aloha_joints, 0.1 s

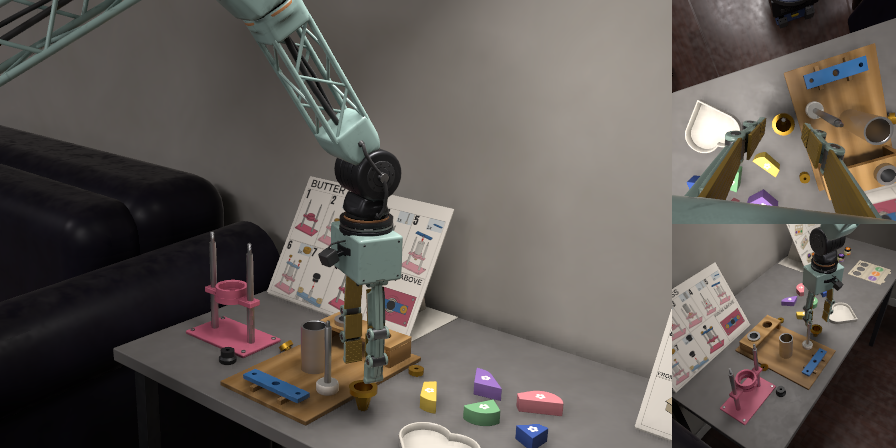R joints 21 55 92 0 33 5, 830 -299 879, 0 0 -100, 43 90 0, 72. Torso joints 223. Camera -228 -1145 1539, 72 62 -29, 66 -75 1
[0.358, 0.962, 1.601, 0.002, 0.578, 0.082, 0.41, 0.223]

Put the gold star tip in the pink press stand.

[0.358, 0.972, 1.597, 0.002, 0.572, 0.082, 0.41, 0.223]
